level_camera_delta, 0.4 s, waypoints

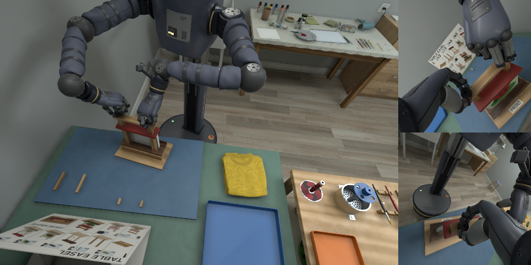R -302 627 566, -1 100 0, 83 1 56, 20, tips 15 29 124, 24 63 125, 6 65 125, -10 40 61, -21 39 55. L -166 627 527, 1 100 0, 51 -1 86, 20, tips 16 -30 124, 24 -65 125, 5 -65 125, -9 -40 60, -21 -39 54. Base. Camera 922, 5 80 60, 100 -6 0

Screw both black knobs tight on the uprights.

R500500501500586499486t502512497i499494499m500494498r500501496l500501497 L500500500501585501486t500479493i499511497m501511496r500499497l500499497 B500500500
